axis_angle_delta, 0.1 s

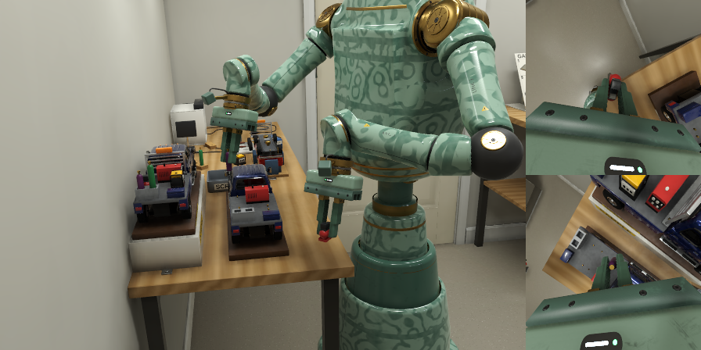R 480 -23 1005, 29 17 -94, 53 -85 1, 13. L 363 258 902, 26 16 -95, 52 -85 -1, 17. Base. Camera 805 1066 1348, -33 -88 -33, -93 37 -6

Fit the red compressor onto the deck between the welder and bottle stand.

right position: 0.5 5.5 0.2; rotation: 0.00 0.01 1.00 4.0; gripper: 0.9
left position: 0.0 0.0 0.0; rotation: -0.86 -0.40 -0.33 0.1; gripper: 1.2
base: 0.0 0.0 0.0
